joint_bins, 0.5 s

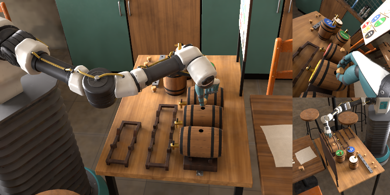R joints 17 77 64 99 -71 -49, 404 -664 177, 0 1 -100, 94 35 0, 16, tips 14 30 124, 24 59 125, 6 63 125, -10 43 56, -23 42 51. Torso joints 318. Base. Camera -405 -1149 918, 58 55 -60, 63 -77 -10

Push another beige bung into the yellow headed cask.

129 129 128 128 127 129 3 128 128 128 128 128 128 128 128 128 128 128 128 128 128 128 128 128 128 128
